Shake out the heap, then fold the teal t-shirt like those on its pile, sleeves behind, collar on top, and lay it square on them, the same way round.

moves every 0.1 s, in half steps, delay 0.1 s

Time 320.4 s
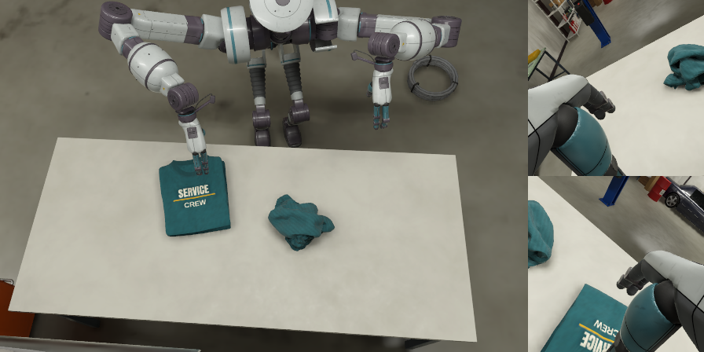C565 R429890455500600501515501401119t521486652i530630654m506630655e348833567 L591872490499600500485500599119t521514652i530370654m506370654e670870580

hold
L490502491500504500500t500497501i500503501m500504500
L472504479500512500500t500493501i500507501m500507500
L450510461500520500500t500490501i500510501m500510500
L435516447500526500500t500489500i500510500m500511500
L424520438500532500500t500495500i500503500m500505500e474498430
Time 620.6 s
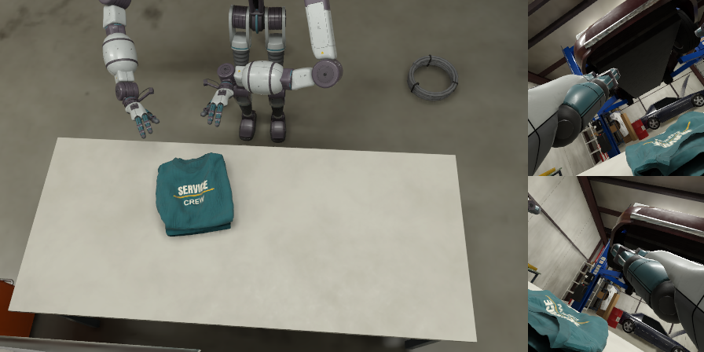C565 R368924492537557427520418446035t573628592i537677620m506689626e321878649 L435924503492557418500582557035t572372592i537323620m506311626e552891547

R527514430518508511500 L493514428519494498500t501500500e489486487
R528518429520508511500 L493516426521494497500e489488487
R525516430520508511500 L497518427523494497500e487488486
R525516430518508511500 L497516427523494497500t497499500e485486486
R525516430518508511500 L499518428521494499500t496498500e485486486
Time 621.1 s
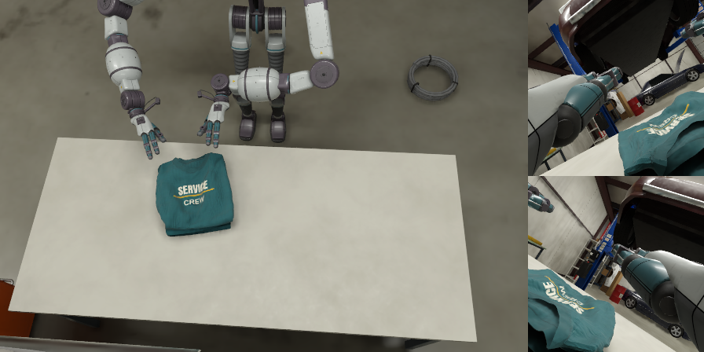C565 R374928476528570435522429433035t572628592i537677619m506689626e323880633 L434928486498570429498571570036t576373592i537323620m506311626e549888544

R523518430518508511500 L502520426521494499500e485486486
R521520429520508511500 L504522427521494499500e485486486
R518520428518506509500 L505520427521494499500t501501500e485484486
R518520428517504508500 L509520428519496498500t501500500e486484488
R515524430513502505500 L511524429515498499500e490486489
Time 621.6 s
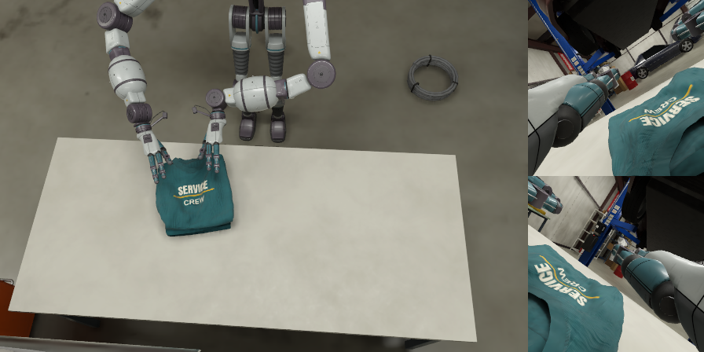C565 R379933460518581445523442422035t572628592i537677619m506689626e326878612 L434933470503581442495558581034t572372592i537323620m506311626e545884540

R515524430511500505500 L513526429512500501500e492488490
R513528431511500505500 L513530431512502501500t499500500e492490492
R513524429512500503500 L513526429512502503500e490488491
R513526431512500503500 L515526432510500502500e486488490
R511524439511500505500 L515528440510500502500
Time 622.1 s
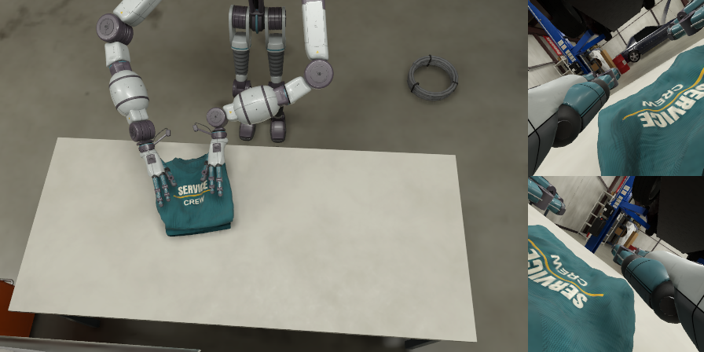C565 R382941440513588455525453415035t572628592i537677619m506689626e333869588 L437941450504589454494546589035t572372592i537323620m506311626e541881538

R507520454 L511522455508500502500
R503506472503500503500 L507510473
R500504490 L502504490
hold
hold
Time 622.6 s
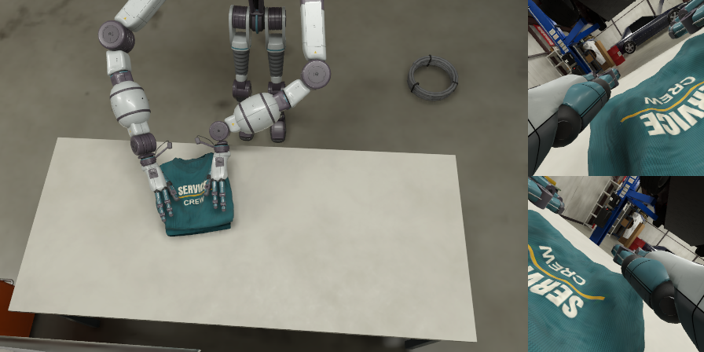C565 R384945430511591461526459412035t572628592i537677619m506689626e339862573 L440946440503591460493540591035t572372592i537323620m506311626e539880537

R502500500
hold
hold
hold
L500500500
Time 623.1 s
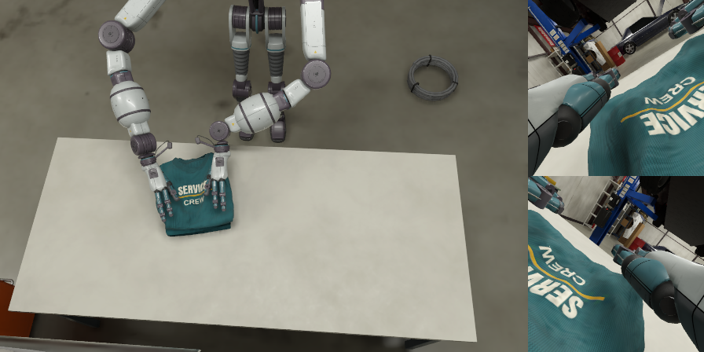C565 R384945430511591461526459412035t572628592i537677619m506689626e339862573 L440945440503591459493541591035t572372592i537323620m506311626e539880537

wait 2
R500508500 L500510500
R500518502502500500500 L500520500502500500500
R500530502 L500530502
R500534500502500500500 L500532500502500499500e491506504
R500538500 L502536500502500499500e491506504
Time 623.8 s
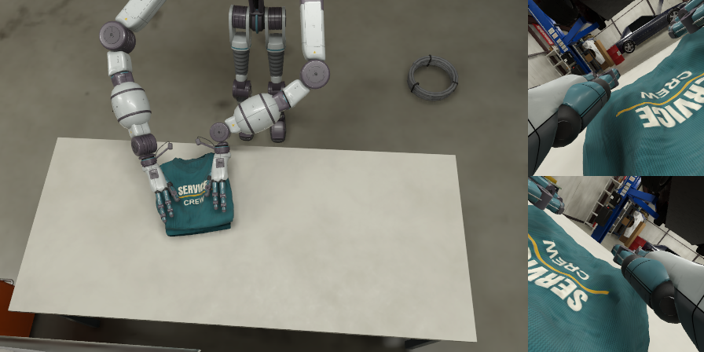C565 R384949431511592461526460412035t572628592i537677619m506689626e340863573 L440949440503592460493540591035t572372592i537323620m506311626e538881538

R500538500502502500500 L502538500502500500500e490508506
R500538502504502501500 L500540502502500500500
R500536502 L498536501502500500500
R498526500 L500528500502500500500
R500524502 L502522500
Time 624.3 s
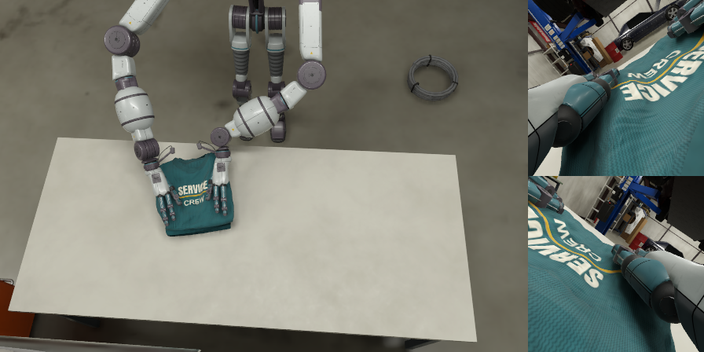C565 R384957431511592463525462411035t573628592i537677619m506689626e344866570 L440958441503592462493538592035t572372592i537323620m506311626e534884539

R500510500502500500500 L500512500
hold
hold
hold
hold
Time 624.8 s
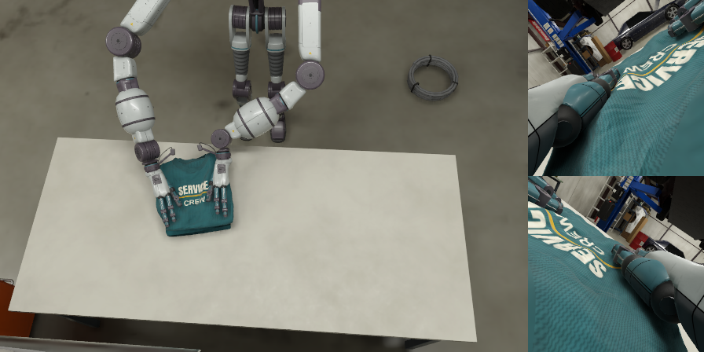C565 R384961431510593464525462411035t572628592i537678619m506689626e346866569 L440961441503593462493538592035t572372592i537323620m506310625e533885540

Ri501499500
hold
L500498500
hold
Ri500500501
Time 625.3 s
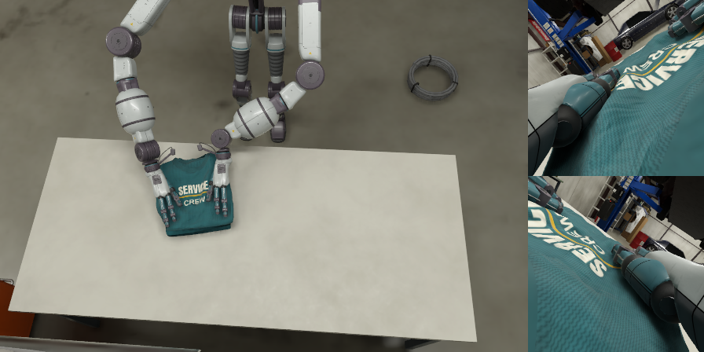C565 R384961431510593464525463411035t572628592i538677619m506689626e346866569 L440961441503593462493538592035t572372592i537323620m506310625e534885540

hold
hold
hold
R500502498
R500506500i499500501 L500504498
R500508500 L500508498
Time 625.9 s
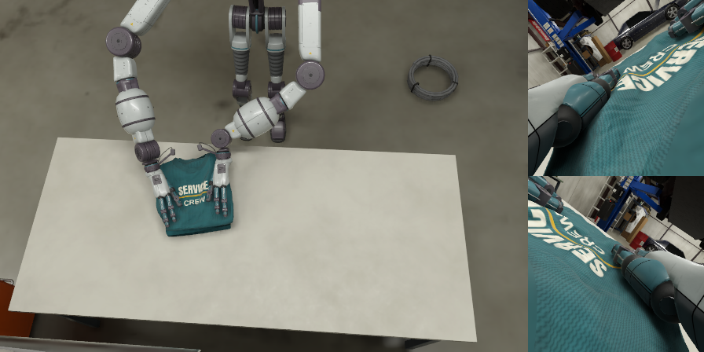C565 R384961431510593464525463411035t572628592i538677619m506689626e346866569 L440961441503593462493538592035t572372592i537323620m506310625e534885540

R500510500 L500510500
R500508498i500501499 L500508500t499500500
R500508500i500501498 L500508500
R498508500 Lt498499500
R498508500i501501498 L500506500t498499500
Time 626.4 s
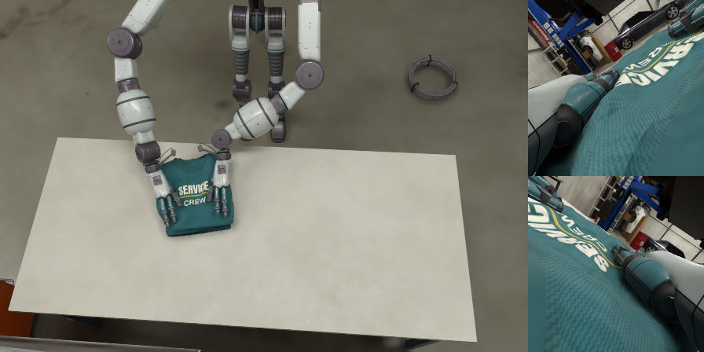C565 R384963431511593464525462411035t572628592i537678619m506690626e347867569 L440963441503593462493538592035t571372591i537323619m506310625e533886541

Ri501501497 Lt497499500
R500504500 L500506500t497499500
R500506500t500501500i501502496
Ri501502496 L498506500t498500500m500500501
R500506498i501502495 Lt496499501i501500500
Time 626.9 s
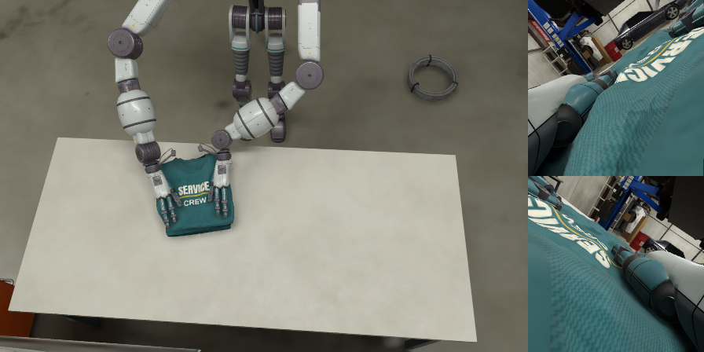C565 R384964431511593464525462411035t573628592i538677621m506690626e347867568 L440964441503592462493538592034t568371591i537323619m506310625e533886541

Rt500500501i501503493 L500504498t499500501m500501502
Ri501504492 L500504498
R500502500i500501496 Lt498500500
Rt498501500i500501499 Lt498500500m500501500
Rt499500500i499497506m499500500 Lt498499500i500501501
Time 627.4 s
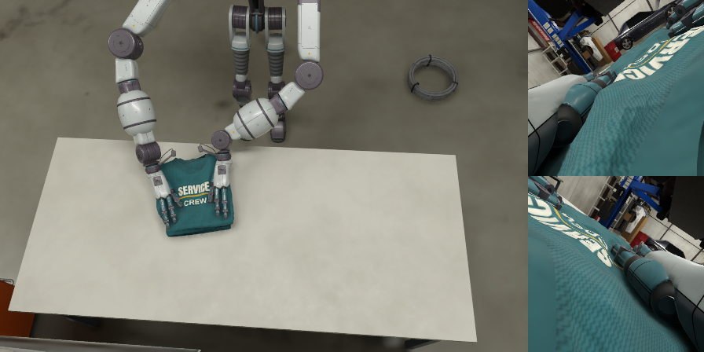C565 R384964431510593464525462411037t574628592i538681612m506690625e347867568 L440964441503592462493538592034t567370592i538322619m506310626e532886541

Rt501500500i499497507 Lt501500500m500500498
Rt498501500i499497505 Lt497499500m500501499
Ri500497504m500499501 Lt499500500i500500501m499500498
Lt501501500m499500497
Ri500498503
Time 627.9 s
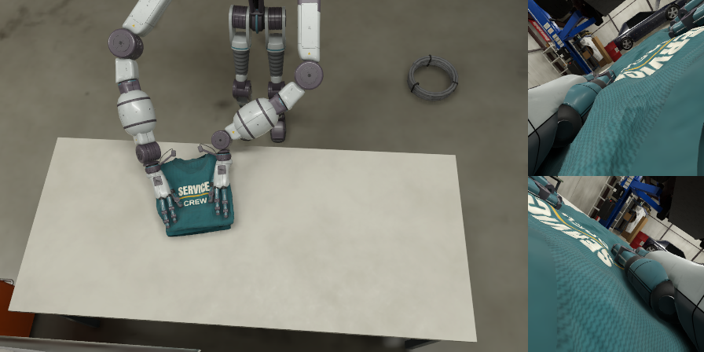C565 R384964431510593464525462411036t573628592i538678618m506690625e347867568 L440964441503592462493538592031t565370591i538323619m506314631e532886541

Lt501501501m500496490
Rt501499500m501500501 Lt499500501m501494490
Ri500498502 Lm501497495
Rt500500501m501499501 Li500501500m501500502
Lt501500500m500502505
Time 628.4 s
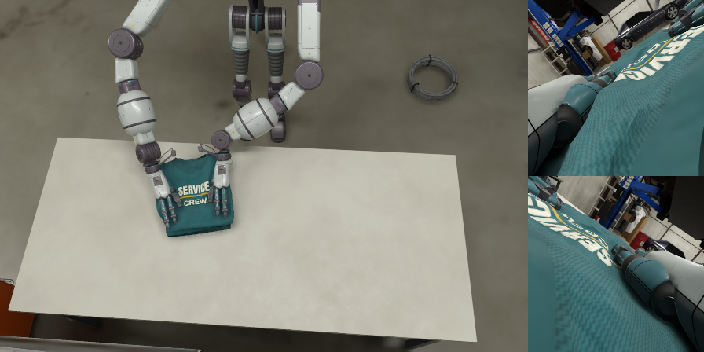C565 R384964431510593464525462411035t573628591i538677620m506690625e347867568 L440964441503593462493538592035t566371592i538322620m506308619e532886541

Lt498499500i499500499m500503506
Lm500503505
Rt499500500i499499500 Lm500501502
Lt499500500
Rt499500500i499500500 Lt501500500m500499500
